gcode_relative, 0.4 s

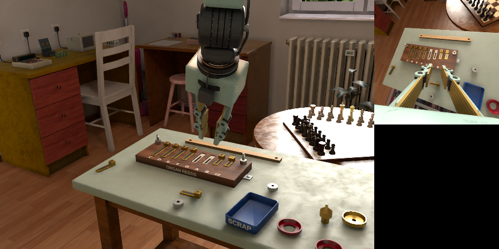R 600 -429 928, 29 -38 -88, -96 -12 -27, 32. Base. Camera 147 381 1326, 51 -78 -37, -85 -53 -4

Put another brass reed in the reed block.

G91 G1 X4.9 Y46.4 Z-29.0 A-12.2 B4.5 C-4.2 S32.0
